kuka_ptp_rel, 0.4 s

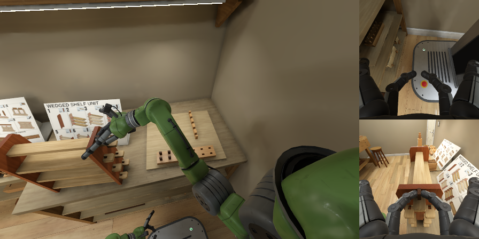R joints -22 -20 85 59 81 -93 72, 479 177 1152, 17 92 -36, 98 -18 0, 126, tips 19 -102 130, 18 101 130, -18 10 145, -18 -10 146. L joints 35 -22 11 54 63 -91 -28, 182 93 543, 0 -71 -71, -100 0 0, 126, tips 18 100 131, 18 -101 130, -18 -13 146, -18 12 146. Torso joints 710. Base. Head -18 48. Camera 107 -24 1555, 64 -21 -74, -31 -95 0

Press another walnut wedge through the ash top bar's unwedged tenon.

R: PTP_REL {A1 0.21, A2 -1.39, A3 -1.69, A4 1.06, A5 0.29, A6 2.31, A7 -2.92}
